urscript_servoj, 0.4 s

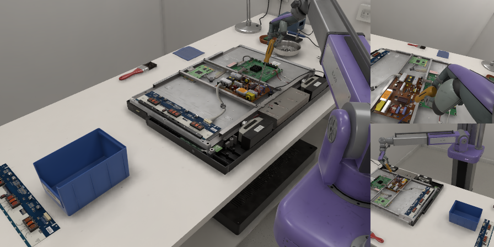R joints 53 93 303 38 -85 -35, 624 -540 1038, -4 45 -89, 98 -14 -12, 2, tips 16 30 121, 16 63 122, 7 32 70, -8 29 64, -17 30 57. Torso joints 689. Camera -45 626 1596, 57 -56 -59, -71 -70 -2
servoj([0.9276, 1.6158, 0.303, 0.6618, -1.4879, -0.6182])
rq_move(249)
set_thumb([0.016, 0.030, 0.121])
set_index([0.016, 0.063, 0.122])
set_middle([0.007, 0.032, 0.070])
set_ring([-0.008, 0.029, 0.064])
set_little([-0.017, 0.030, 0.057])
set_torso([0.689])

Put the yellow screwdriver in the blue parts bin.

servoj([0.9242, 1.6099, 0.295, 0.6623, -1.4818, -0.6191])
rq_move(255)
set_thumb([0.020, 0.062, 0.106])
set_index([0.022, 0.031, 0.110])
set_ring([-0.008, 0.029, 0.063])
set_little([-0.016, 0.031, 0.057])
